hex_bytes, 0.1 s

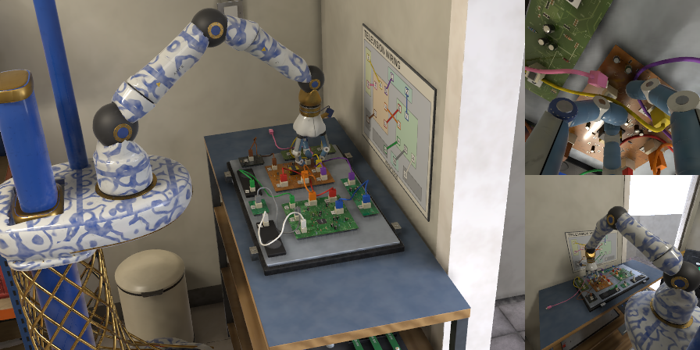R 68 999 1872, -6 100 5, 29 7 -95, 22, tips 0 7 127, 22 12 147, -22 12 147. Base. Camera 1053, -3 49 87, 100 6 0

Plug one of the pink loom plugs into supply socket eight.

800800800800800800D0B800811808800800800800800800800800800
